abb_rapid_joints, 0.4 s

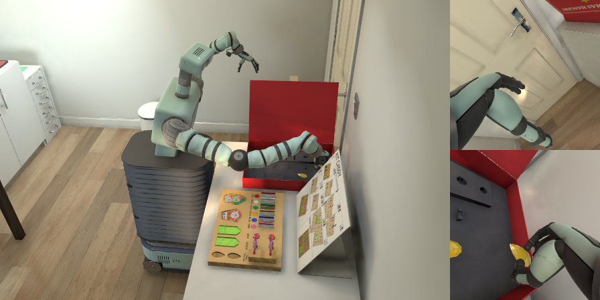R joints 85 40 -40 52 90 -76 -1, 751 -196 84, 11 -13 -99, 75 66 0, 10, tips 14 23 90, 15 54 91, 5 37 55. L joints -23 83 77 125 131 -111 61, 360 433 246, 0 0 -100, -100 0 0, 81, tips 13 11 103, 18 -89 104, 4 -89 105. Torso joints 145. Base. Camera 566 -1686 1266, -13 80 -59, 99 14 -4
T_ROB_R: MoveAbsJ [85.0,40.1,-40.0,52.0,89.5,-75.9,-1.0], vmax, fine, tool0;
T_ROB_R: g_MoveTo 10.1;
T_ROB_R: Set_thumb [14.4,22.8,90.4];
T_ROB_R: Set_index [14.6,54.2,91.1];
T_ROB_R: Set_middle [5.2,36.9,54.9];
T_ROB_L: MoveAbsJ [-22.9,83.2,77.0,124.6,131.5,-110.7,61.0], vmax, fine, tool0;
T_ROB_L: g_MoveTo 80.6;
T_ROB_L: Set_thumb [13.3,10.8,102.8];
T_ROB_L: Set_index [18.0,-89.1,103.9];
T_ROB_L: Set_middle [3.9,-89.2,105.2];
Set_torso [145.3];
Set_base [0.0,0.0,0.0];

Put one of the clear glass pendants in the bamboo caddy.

T_ROB_R: MoveAbsJ [87.6,49.8,-41.2,65.4,93.8,-85.9,16.6], vmax, fine, tool0;
T_ROB_R: g_MoveTo 8.1;
T_ROB_R: Set_thumb [14.4,23.9,89.2];
T_ROB_R: Set_index [15.5,51.3,90.0];
T_ROB_R: Set_middle [5.2,36.6,55.8];
T_ROB_L: MoveAbsJ [-22.9,83.1,76.6,124.9,131.1,-110.4,60.9], vmax, fine, tool0;
T_ROB_L: Set_thumb [13.2,10.9,102.7];
T_ROB_L: Set_index [17.2,-89.8,104.0];
T_ROB_L: Set_middle [3.9,-88.8,105.2];
Set_torso [147.0];
